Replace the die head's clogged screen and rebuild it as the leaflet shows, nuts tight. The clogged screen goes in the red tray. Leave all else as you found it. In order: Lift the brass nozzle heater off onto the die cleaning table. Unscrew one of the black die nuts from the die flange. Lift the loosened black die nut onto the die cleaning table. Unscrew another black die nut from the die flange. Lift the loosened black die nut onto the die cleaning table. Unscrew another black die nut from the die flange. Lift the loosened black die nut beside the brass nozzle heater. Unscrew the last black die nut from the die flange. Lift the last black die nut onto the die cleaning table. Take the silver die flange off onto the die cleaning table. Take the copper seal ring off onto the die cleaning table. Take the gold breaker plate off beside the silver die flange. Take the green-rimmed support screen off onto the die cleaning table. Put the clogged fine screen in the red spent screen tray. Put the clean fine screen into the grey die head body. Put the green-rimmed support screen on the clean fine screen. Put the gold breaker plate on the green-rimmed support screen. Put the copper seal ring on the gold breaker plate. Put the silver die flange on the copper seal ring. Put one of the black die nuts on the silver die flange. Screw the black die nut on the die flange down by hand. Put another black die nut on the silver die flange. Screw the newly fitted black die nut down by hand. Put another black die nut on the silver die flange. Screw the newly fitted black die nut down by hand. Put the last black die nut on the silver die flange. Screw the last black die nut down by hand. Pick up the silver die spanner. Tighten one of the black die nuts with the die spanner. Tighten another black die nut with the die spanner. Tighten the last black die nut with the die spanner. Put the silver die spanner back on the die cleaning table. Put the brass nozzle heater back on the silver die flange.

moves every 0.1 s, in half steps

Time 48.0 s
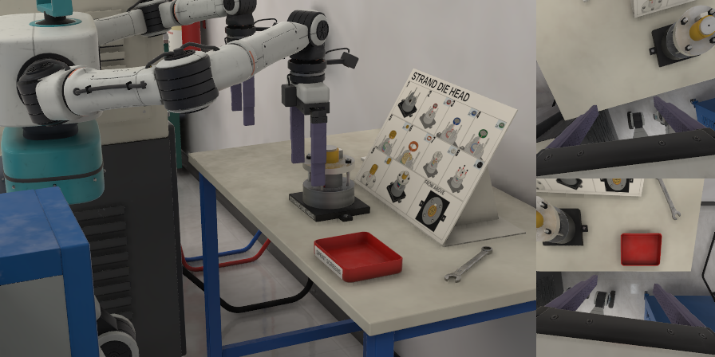C519 R518632644500600500524500403128e470574587 L483634756500600500524500403128e427582804

hold
R499494490 L497496491500496500500
R498484475 L491490473500490500500
R496472455 L482482451500482500500
R493462439 L475476430500474500500
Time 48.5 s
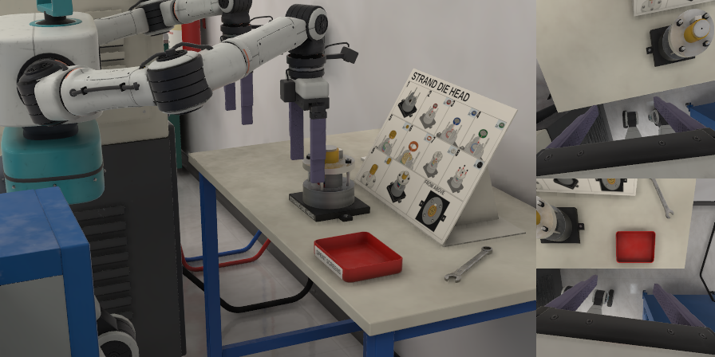C519 R517627637500600500524500403128e467574584 L480632749500600500534500406128e429581802

R491464442 L474472420500470500500
R494474458 L473472418500470500500e525460467
R498486475 L476476434500474500500e519454468
R499494490 L482482453498480501500e513470477
L491492473498488501500
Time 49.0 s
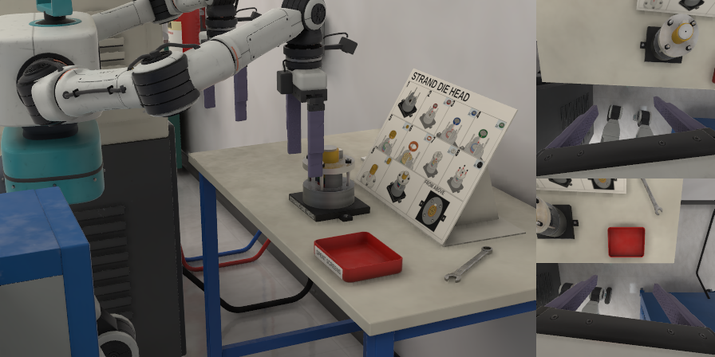C519 R516622629500600500524500403128e463573578 L474625731500600500556500417128e435573794

L497498491
hold
hold
L500500500
B505500494
B517500480
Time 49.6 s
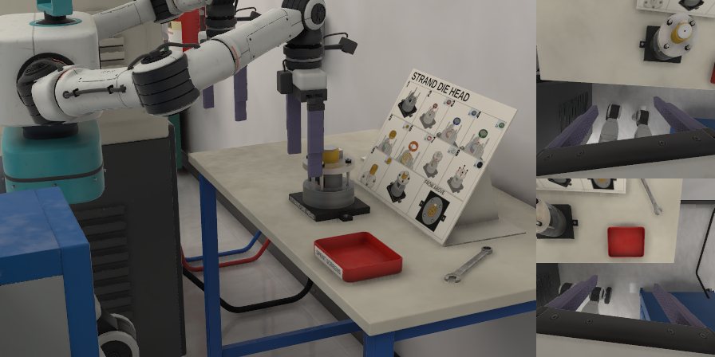C519 R516622628500600500523500403128e463573578 L475625730500600500556500417128e437572793

B529499466
R503504497 B532499462
R501502497 B523499473
B511500489
R497494503 B512500495
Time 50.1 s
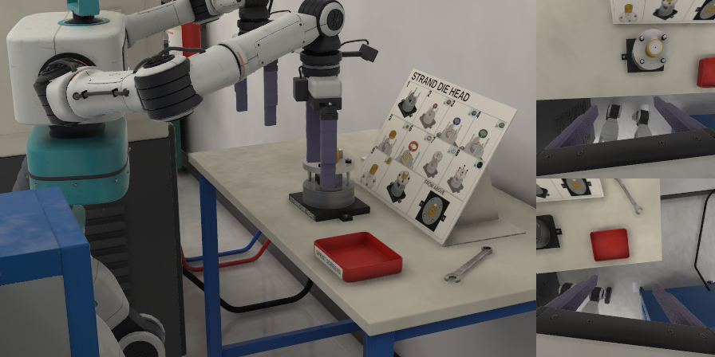C519 R523622617500600500513500401128e464573572 L492625722500600500547500412128e460572789

B525500490
B540499484
B550499480
R500502500 B554499478
B552499479
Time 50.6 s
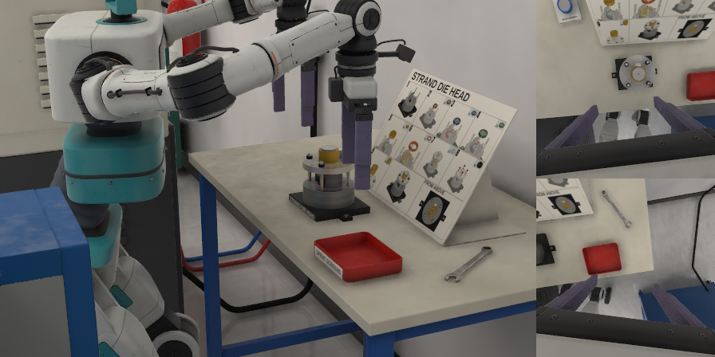C519 R540622611500600500507500400128e479573571 L515625719500600500541500409128e488572787

B545499482
B533500487
B518500493
hold
hold
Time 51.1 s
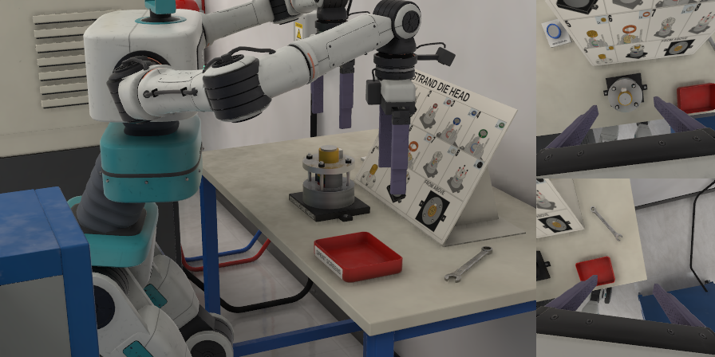C519 R552622607500600500503500400128e490573569 L532625715500600500538500407128e507572785

hold
hold
hold
hold
L500516500500500500460
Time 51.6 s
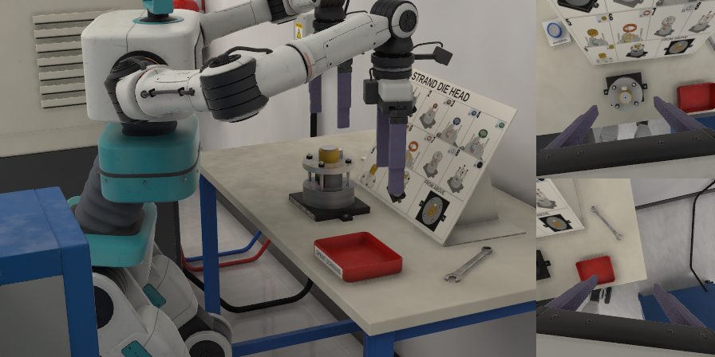C519 R551622607500600500503500400128e489573569 L531625715500600500538500407128e507572785

L500536500500500500460
L500556500500500500460
L500568500500500500460
L500566500500500500460
L500556500500500500474
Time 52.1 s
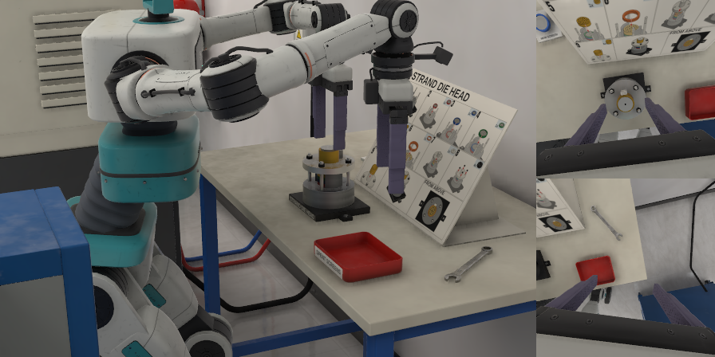C519 R551622607500600500503500400128e489573569 L531640715500600500538500407087e508580786

L500542500
L498530501
L500514500
L500504500
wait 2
L500500500500500500460
L500500500500500500460
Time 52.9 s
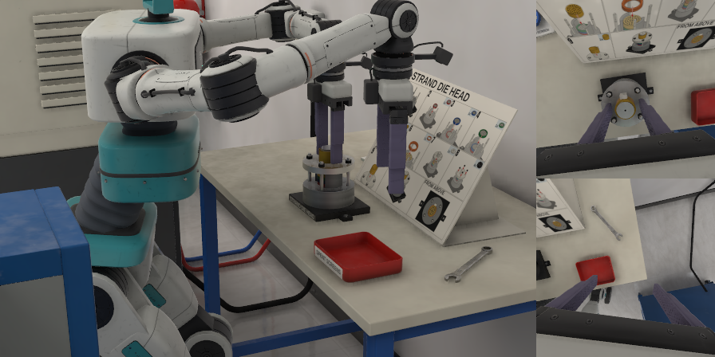C519 R551622607500600500503500400128e489573569 L531647715500600500538500407062e508584786

L500500500500500500460
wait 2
L500500500500500500460
L500500500500500500490
L500500500500500500490
L500490500500500500490
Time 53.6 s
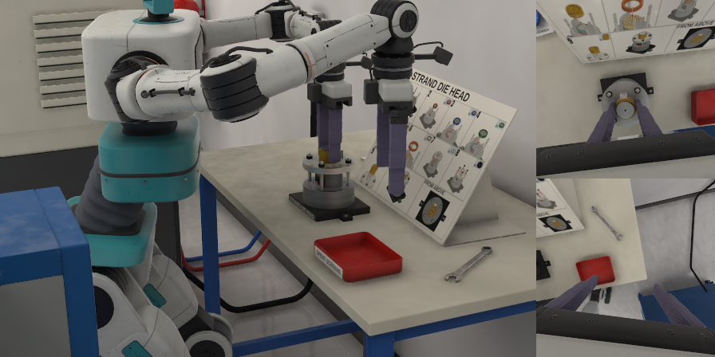C519 R551622607500600500503500400128e489573569 L531647715500600500538500407043e508584786

L500474500
L500460500
L500458500e497472499
L506458492
L517460475
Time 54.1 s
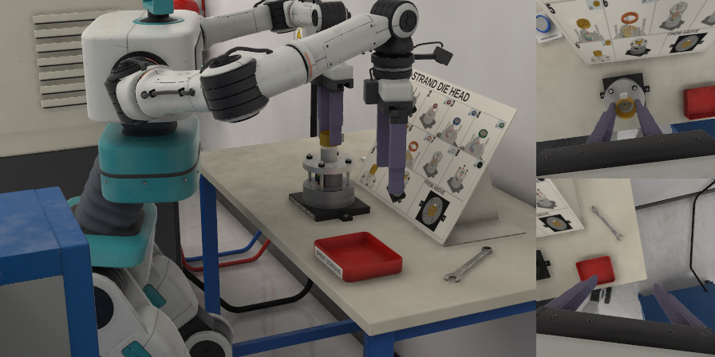C519 R551622607500600500503500400128e489573569 L532636714500600500538500407043e508578785

L534470451
L551486426
L565498409
L569502402
L567512402
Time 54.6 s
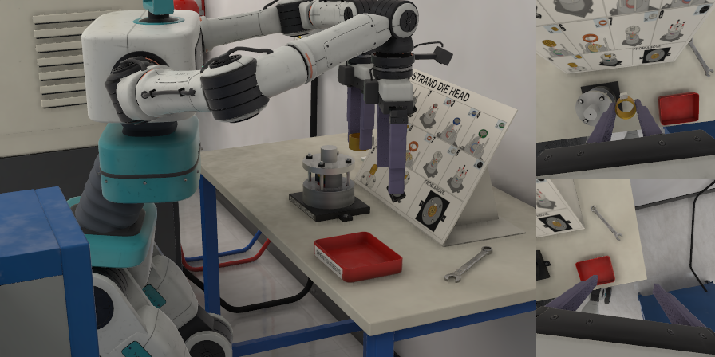C519 R551622607500600500503500400128e489573569 L548634691499600501538501407043e515576761

L566532407
L556560420e501524401
L542588442e498540425
L529606465e497554459
L514618485e498562482
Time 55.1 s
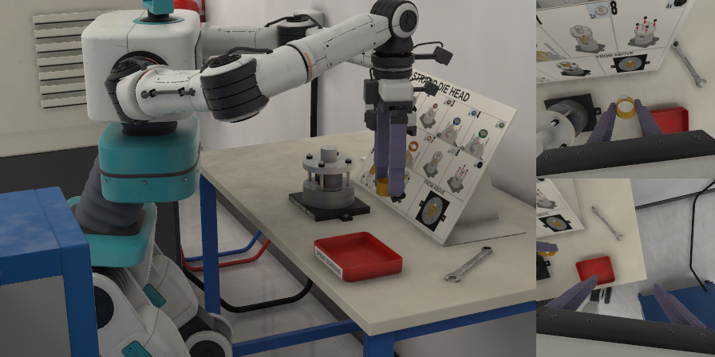C519 R551622607500600500503500400128e489573569 L559655675500600501538501407043e516585736

L505610496e499556492
L500588500
L500560500
L501538502
L500518500
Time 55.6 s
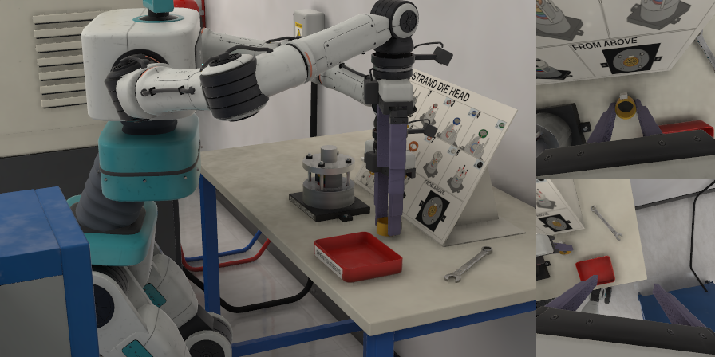C519 R551622607500600500503500400128e489573569 L559674675500600500538500407043e515596735

L500506500
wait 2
L501500502500500500511
hold
L500500500
hold
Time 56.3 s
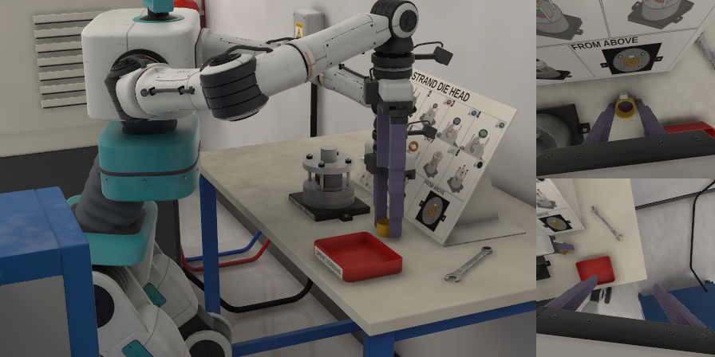C519 R551622607500600500503500400128e489573569 L559674675500600500538500407054e515597735

hold
hold
L500496500
L500480500
L500464500500502500500
L500460500500512500500
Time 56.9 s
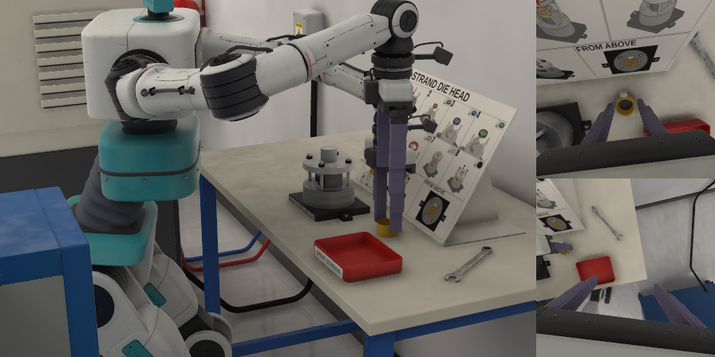C519 R551622607500600500503500400128e489573569 L559670675500600500537500407054e515595735

L500458500501526502500
L500448500501554502500
L500436500500580500500e504462505
L497432503500594500500e502456506
L496432508500600500500
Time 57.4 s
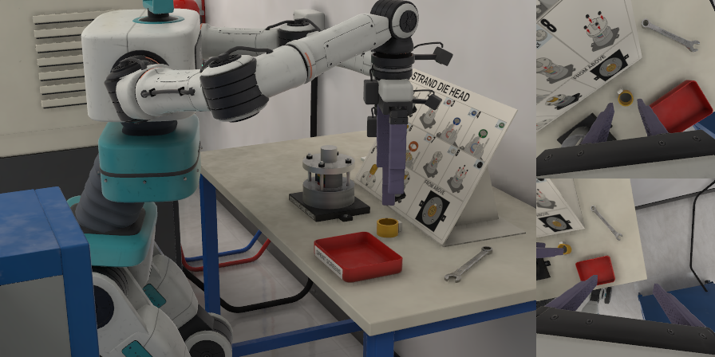C519 R551622607500600500503500400128e489573569 L559654675500600500480500402054e516586737

L494438515501602502500
L492444520501602502500
L487452525500602500500
L485460532500602500500e502476539
L483466539500602500500
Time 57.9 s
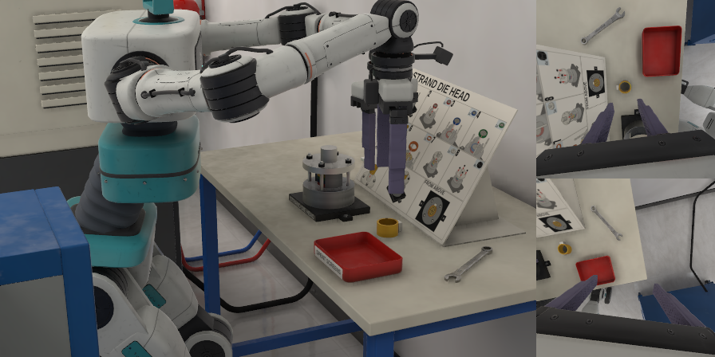C519 R551622607500600500503500400128e489573569 L556639681500600500407500462054e516579745

L478474543500602500500
L475482551500600500500
L473488557503600501500e494496565
L471494564503602501500e491496568
L469498567501602502500e488506573
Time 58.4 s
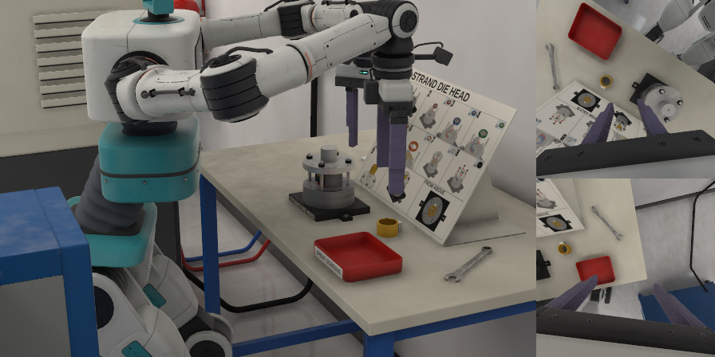C519 R551622607500600500503500400128e489573569 L549635696501600500417501556054e515578762

L468500569501602502500e485512575
L468500569501602502500e480508572
L466500568501602502500
L468500568501602502500
L469502567500602500500
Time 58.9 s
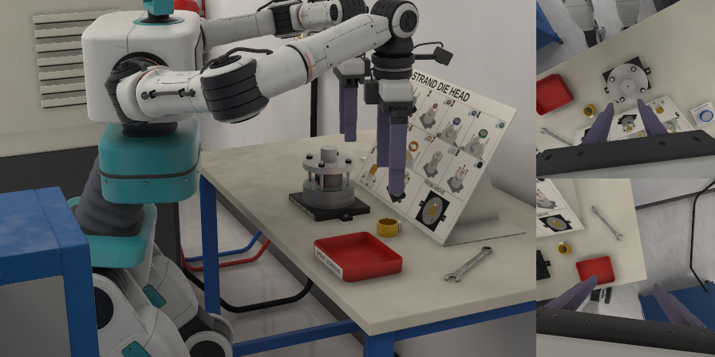C519 R551622607500600500503500400128e489573569 L541635715500600500500500600054e509581783

L470506563500598500500e471512558
L479514545503580501500e478510541
L489520525503560501500e488510521
L497514509501534502500e494504508
Le500504500
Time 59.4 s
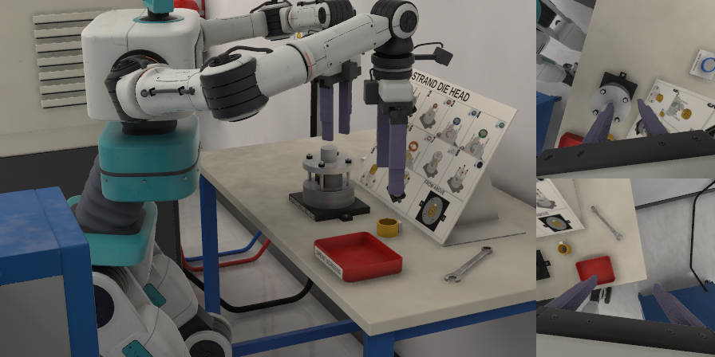C519 R551622607500600500503500400128e489573569 L536638726500600500562500578054e504584793

L500500500
hold
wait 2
L500500500500500500465
hold
hold
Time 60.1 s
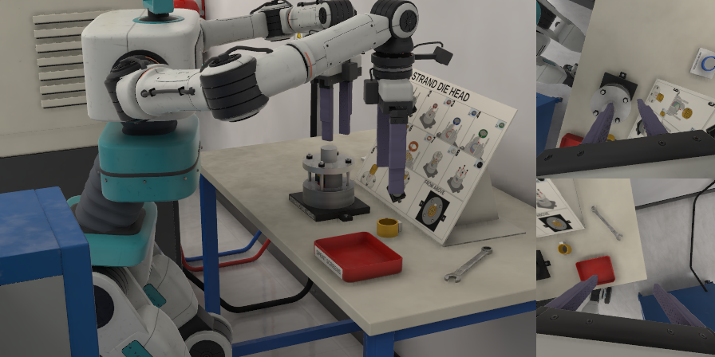C519 R551622607500600500503500400128e489573569 L536638726500600500562500578054e504584793

hold
hold
hold
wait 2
L500506500
L500520500
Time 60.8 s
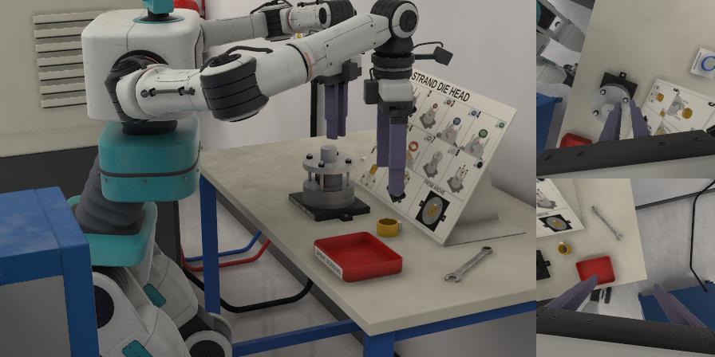C519 R551622607500600500503500400128e489573569 L536638726500600500562500578019e504585793

L500532500
L500536500
L500534500
L498528501
L500516500
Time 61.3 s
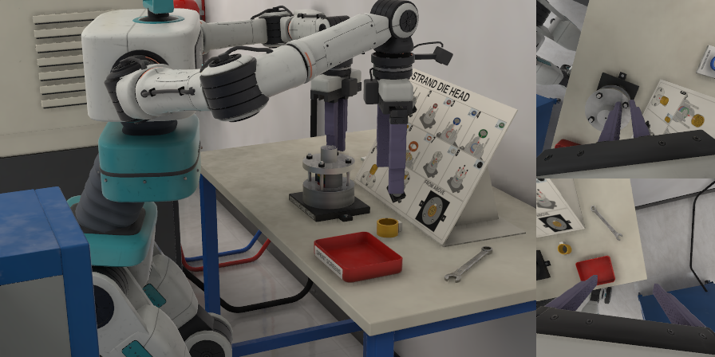C519 R551622607500600500503500400128e489573569 L536647726500600500562500578019e504589793

L500506500
hold
hold
L500500500500500500481
hold
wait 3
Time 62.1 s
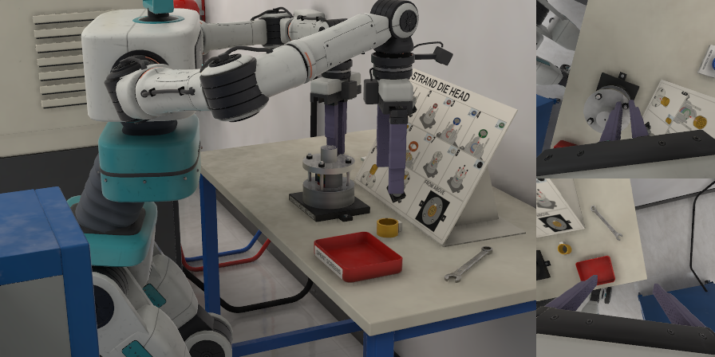C519 R551622607500600500503500400128e489573569 L536648726500600500562500578012e504590793

hold
L500500500500492500500
L500500500500452500500e502492499
L500500500500410500500
L500500500500392500500
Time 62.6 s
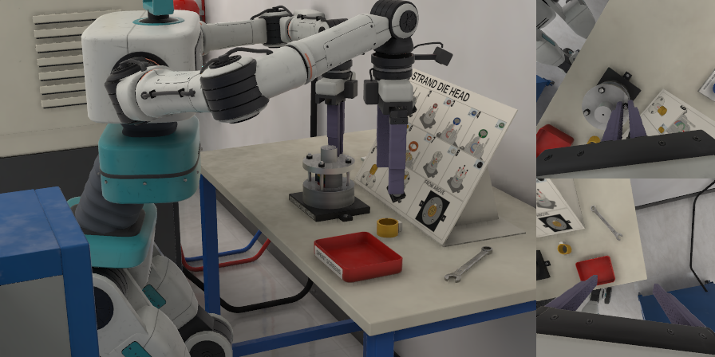C519 R551622607500600500503500400128e489573569 L536648726500600500531500595012e504589793

L500500500500390500500
L500500500500388500500
L500500500500388500500e501496497
L500498500500390500500
L500500500500390500500
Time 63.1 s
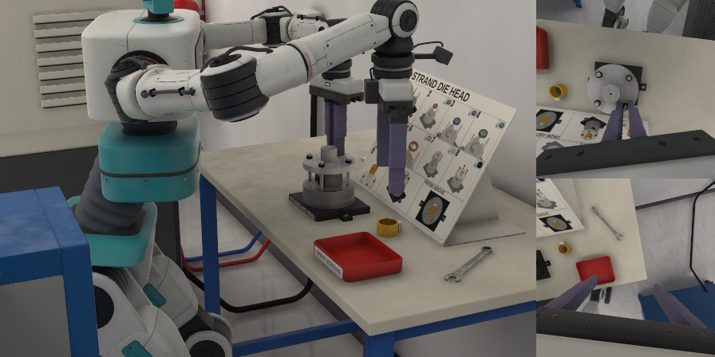C519 R551622607500600500503500400128e489573569 L536648726500600500432500573012e504589793

L500498500501388502500e503494497
L500498500501388502500
L500500500500388500500
L500498500500388500500
L500498500500390500500e502496499
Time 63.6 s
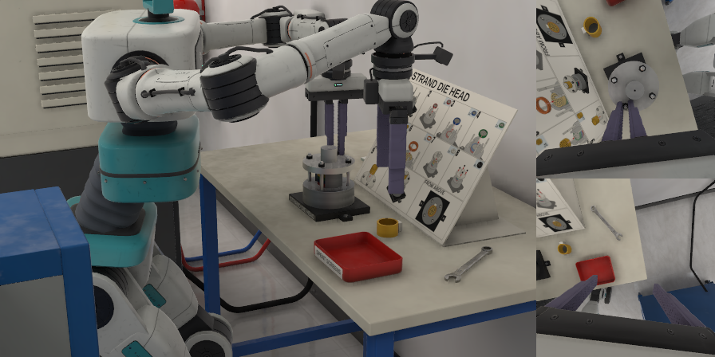C519 R551622607500600500503500400128e489573569 L536648726500600500403500475012e504589793

L500498500500390500500
L500498500500388500500
L500498500500388500500e502496499
L500498500500388500500
L500498500500388500500
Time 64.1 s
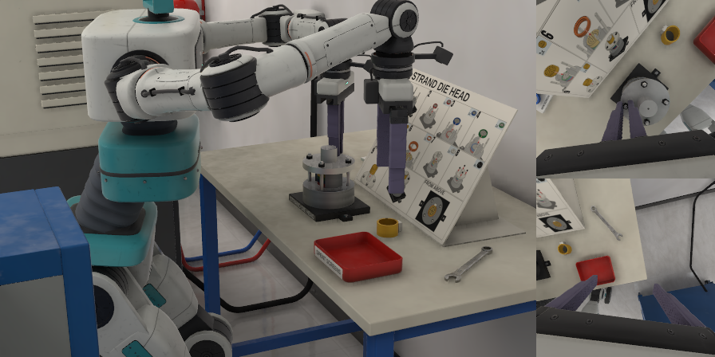C519 R551622607500600500503500400128e489573569 L536648726500600500475500403012e504588793

L500498500498390501500e501496502
L500498500498390501500
L500498500500388500500
Re501500502 L500498500500388500500e500496500
L500498500500388500500
